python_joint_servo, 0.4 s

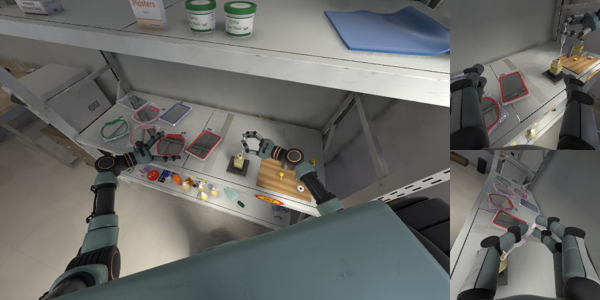R joints -10 27 102 92 -36 -13, 547 -225 268, 76 61 -23, 62 -57 55, 8, tips 0 -3 144, 12 25 147, -12 18 149. L joints 16 13 80 84 -69 4, 599 121 282, 42 -87 -25, -91 -40 -14, 126, tips 0 75 145, 12 -74 147, -12 -74 147. Torso joints 861. Base. Camera 124 -19 833, 57 -15 -81, -25 -97 0
right.servo_j([-0.171, 0.473, 1.782, 1.604, -0.623, -0.230])
right.gripper.move(0.008)
right.move_thumb(0.000, -0.003, 0.144)
right.move_index(0.012, 0.025, 0.147)
right.move_middle(-0.012, 0.018, 0.149)
left.servo_j([0.271, 0.221, 1.400, 1.472, -1.205, 0.073])
left.gripper.move(0.126)
left.move_thumb(0.000, 0.075, 0.145)
left.move_index(0.012, -0.074, 0.147)
left.move_middle(-0.012, -0.074, 0.147)
torso.move(0.861)
base.move(0.000, 0.000, 0.000)

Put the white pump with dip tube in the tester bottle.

right.servo_j([-0.170, 0.412, 1.738, 1.713, -0.598, -0.291])
right.gripper.move(0.000)
right.move_thumb(0.000, 0.001, 0.142)
right.move_middle(-0.012, 0.010, 0.147)
base.move(0.000, 0.000, 0.001)
